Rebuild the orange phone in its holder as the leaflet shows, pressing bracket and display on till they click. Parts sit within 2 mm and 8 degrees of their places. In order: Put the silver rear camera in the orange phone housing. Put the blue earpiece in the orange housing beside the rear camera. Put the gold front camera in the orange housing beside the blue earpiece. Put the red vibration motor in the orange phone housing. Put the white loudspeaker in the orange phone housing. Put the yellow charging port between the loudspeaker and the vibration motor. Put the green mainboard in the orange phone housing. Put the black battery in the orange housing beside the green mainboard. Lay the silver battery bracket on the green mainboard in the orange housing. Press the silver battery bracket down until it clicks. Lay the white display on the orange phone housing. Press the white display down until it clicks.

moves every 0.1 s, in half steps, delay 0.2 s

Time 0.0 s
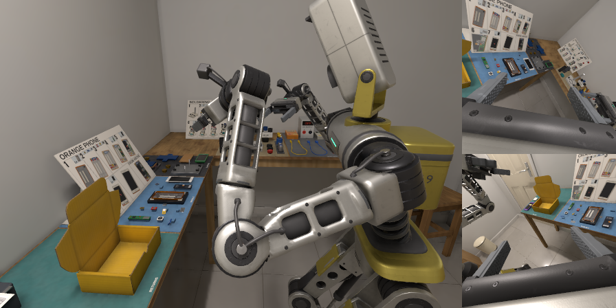C520 R538554487433539436437516576110e619589523 L489534419459542581569457558110e505571334

hold
B500500503
B500500511
B500500521
B500500532
R499500498 B500500541
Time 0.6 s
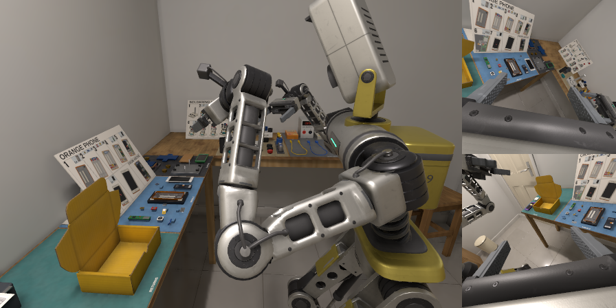C520 R535554485436539434434516574110e615589524 L489534415456542579567457560110e507571331

L500500497 B500500550
B500500558
B500500565
B500500569
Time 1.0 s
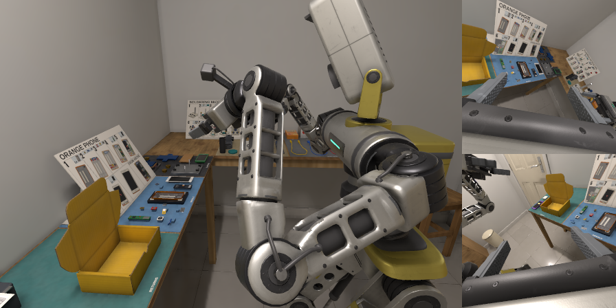C520 R524554475446539425424516563110e597589525 L488534398444542572557457570110e519571318

B500500573
R499500498 B500500576
L499500498 B500500578
R500500500 B500500577
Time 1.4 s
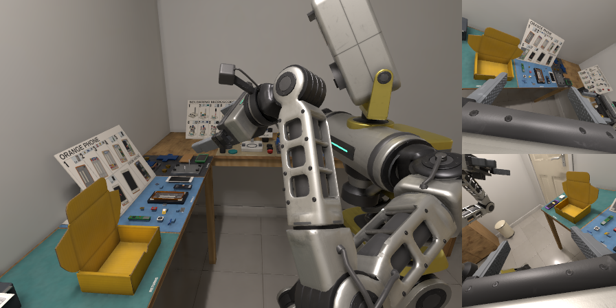C520 R510554456465539415412516544110e570589522 L493534374430542558540457581110e541571303

L500500500 B500500575
B500500571
B500500566
B500500560
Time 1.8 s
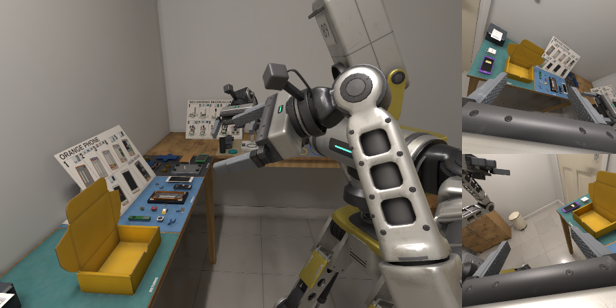C520 R500554435485539409404516522110e544589513 L503534350418542540521457588110e566571293

B500500553
B500500545
R500500502 B500500536
L498500502 B500500526
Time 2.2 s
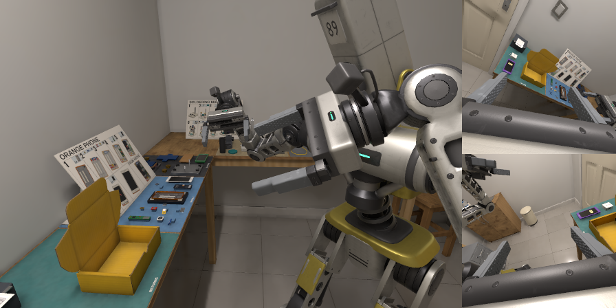C520 R497554418501539408401516506110e527589502 L514534335413542525505457590110e586571289

B500500516
R500500502
L500500502
hold
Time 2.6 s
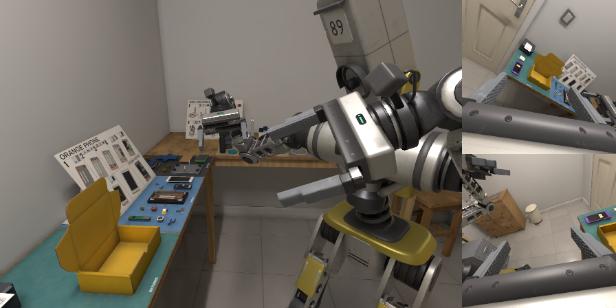C520 R496554413506539408401516500110e521589498 L517535331411542520500457590110e592571289

hold
hold
R500504500 L500504500
R500514500e500512500 L500512500e500514500
R500526500e498526500 L500526500e500526500
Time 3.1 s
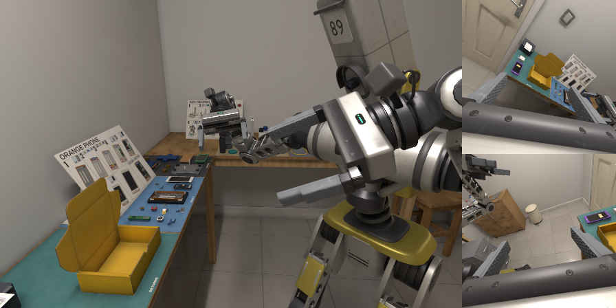C520 R496554413506539408401516501110e522589498 L517535332412542521501457590110e592572289

R500536500e498536500 L500538500e500536500
R500544500e502544500 L500546500e502544500
R500552500e506548499 L500550500e504550501
R500546500e504544499 L500546500e502546500
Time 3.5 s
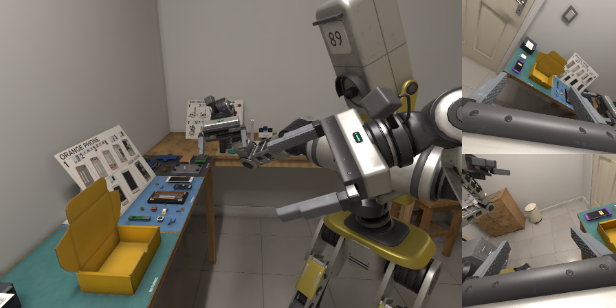C520 R496562413506539408401516501110e522597498 L517543332412542521501457590110e592579289

R500540500e500540500 L500540500e500540500
R500538500e498540500 L500538500e500538500
R500540500e500540500 L500540500e500540500
R500540500e500540500 L500540500e500540500
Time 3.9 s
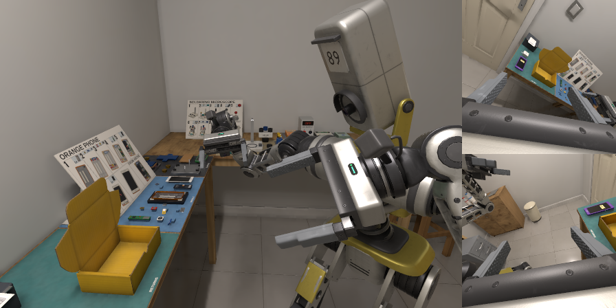C520 R496572413506539408401516501110e523607498 L517553332411542521501457590110e592589289

R500540500e500540500 L500540500e500540500
R500538500e498538500 L500538500e500538500
R500538500e500538500 L500540500e500538500
R500536500e498536500 L500536500e500536500
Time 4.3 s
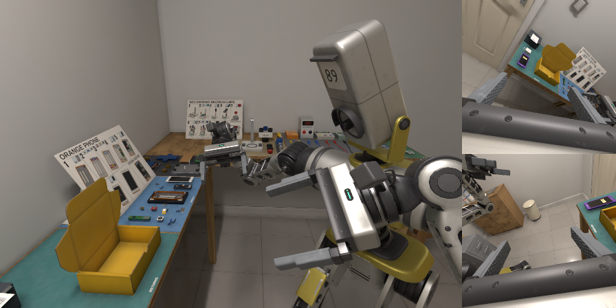C520 R496581413506539408401516501110e523616498 L517562332411542521501457590110e593598289

R500538500e500538500 L500536500e500536500
R500538500e500538500 L500538500e500538500
R500534500e498534502 L500536500e498536500
R500524500e491528502 L500526500e494528499
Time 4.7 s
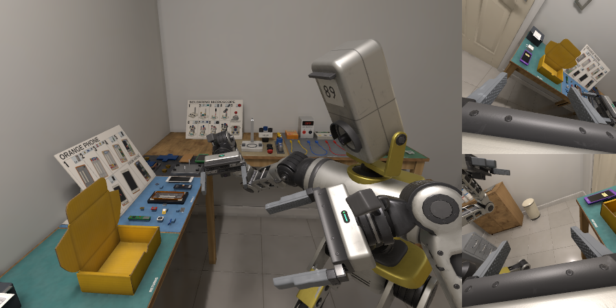C520 R496590413506539408401516501110e523624498 L517570332412542521501457590110e593607289

R500514500e491516502 L500512500e496514501
R500504500
hold
hold
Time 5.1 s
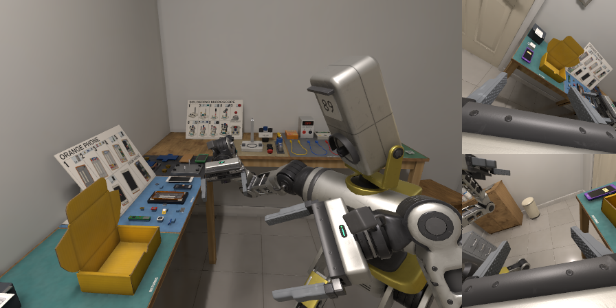C520 R496593413506539408401516501110e521628498 L517574332411542521501457590110e592610289

hold
hold
E490499
E466498
E432495
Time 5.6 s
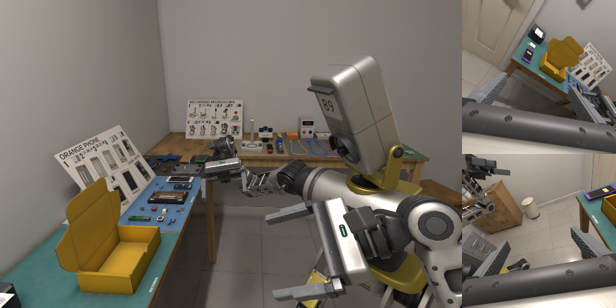C520 R496593413506539408401516501110e522628498 L517574332412542521501457590110e592610289

E401493
E381492
E377491
E391492
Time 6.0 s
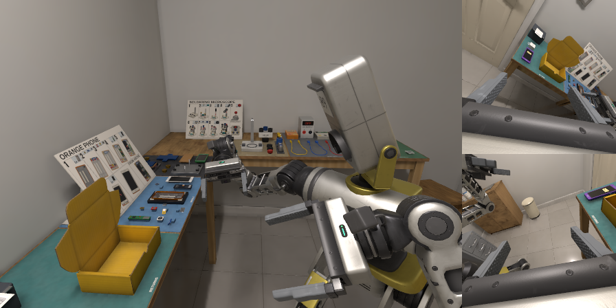C520 R496593413506539408401516501110e522628498 L517574332412542521501457590110e592610289

E419494
hold
hold
hold
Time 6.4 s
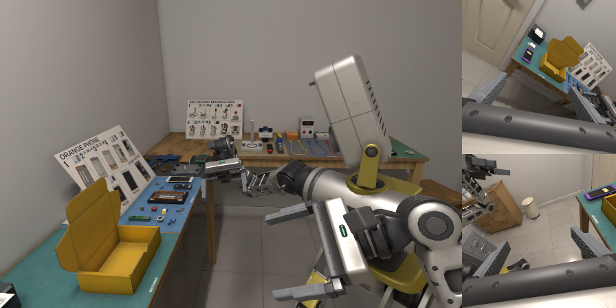C520 R496593413506539408401516501110e522628498 L517574332412542521501457590110e592610289

hold
hold
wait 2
R490500514500506500500
R480502531503512500500
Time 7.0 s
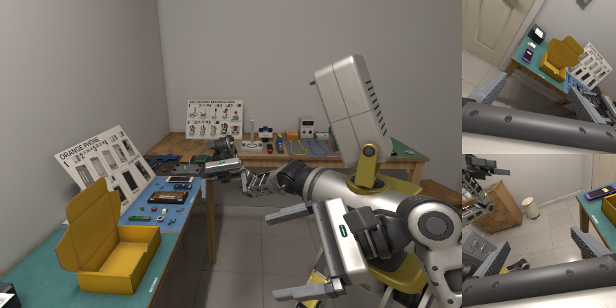C520 R496593413506539408401516501110e522628498 L517574332412542521501457590110e592610289

R468504552504518502500
R456504570507526503460
R448506583507534503460
R447506588508536501460
